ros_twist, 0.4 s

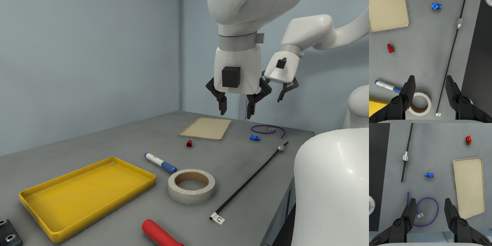R 330 -197 1018, 14 39 -91, 95 21 23, 55. L 303 130 1018, 12 -34 -93, -97 -24 -4, 59. Camera 69 588 1115, 64 -72 -26, -75 -66 0

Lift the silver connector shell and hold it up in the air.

right_twist: {linear: {x: -0.140, y: 0.144, z: -0.122}, angular: {x: 0.01, y: 0.18, z: -0.23}}
right_gripper: {position: 0.046}
left_twist: {linear: {x: -0.105, y: -0.046, z: -0.139}, angular: {x: 0.01, y: 0.00, z: -0.26}}
left_gripper: {position: 0.036}
